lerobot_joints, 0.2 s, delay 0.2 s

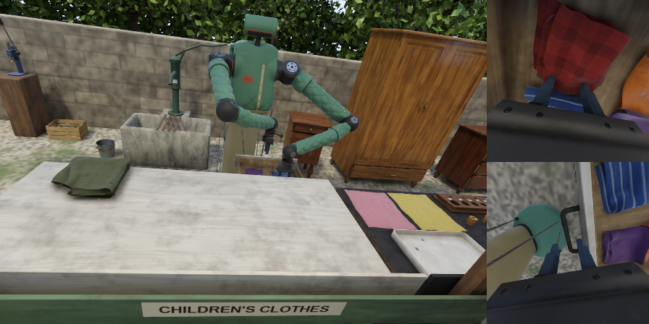R joints 77 -3 -125 127 55 -74 49, 269 148 787, 3 0 -100, 100 1 3, 33. L joints 44 56 -87 121 45 -73 72, 510 234 701, 6 0 -100, 1 -100 0, 49. Torso joints 762. Base. Camera 1838 -256 1565, -86 14 -48, 9 99 12
{"right_j1.pos": 76.9, "right_j2.pos": -2.7, "right_j3.pos": -125.2, "right_j4.pos": 127.2, "right_j5.pos": 55.5, "right_j6.pos": -73.8, "right_j7.pos": 49.5, "right_grip.pos": 30, "left_j1.pos": 44.1, "left_j2.pos": 55.5, "left_j3.pos": -87.0, "left_j4.pos": 120.7, "left_j5.pos": 45.3, "left_j6.pos": -73.4, "left_j7.pos": 71.8, "left_grip.pos": 44, "t1.pos": 762.0, "forward.pos": 0.0, "left.pos": 0.0, "turn_left.pos": 0.0}

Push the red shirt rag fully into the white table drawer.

{"right_j1.pos": 76.9, "right_j2.pos": -2.7, "right_j3.pos": -125.2, "right_j4.pos": 127.2, "right_j5.pos": 55.4, "right_j6.pos": -73.8, "right_j7.pos": 49.5, "right_grip.pos": 30, "left_j1.pos": 45.5, "left_j2.pos": 56.9, "left_j3.pos": -85.6, "left_j4.pos": 123.9, "left_j5.pos": 47.4, "left_j6.pos": -75.9, "left_j7.pos": 71.7, "left_grip.pos": 44, "t1.pos": 761.8, "forward.pos": 0.1, "left.pos": 0.0, "turn_left.pos": 0.0}
